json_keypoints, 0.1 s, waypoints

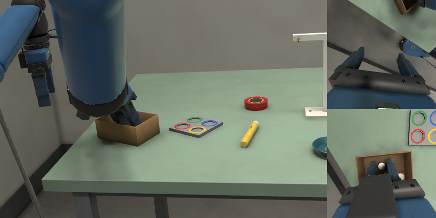R 646 54 28, 46 -12 -88, -19 -98 3, 33. L 594 247 116, 2 -1 -100, -89 -46 -1, 94. Camera -401 -494 480, 86 37 -34, 36 -93 -10
{"right": {"points": [590.3, 67.6, 133.1, 650.6, 79.7, 26.8, 640.7, 27.7, 28.4]}, "left": {"points": [591.9, 248.0, 235.6, 543.3, 220.9, 114.9, 644.4, 273.7, 116.3]}}

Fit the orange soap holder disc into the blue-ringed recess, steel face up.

{"right": {"points": [595.5, 54.8, 146.8, 632.6, 55.2, 32.2, 637.1, 36.0, 35.4]}, "left": {"points": [591.2, 247.5, 235.9, 542.6, 220.5, 115.2, 643.7, 273.2, 116.6]}}
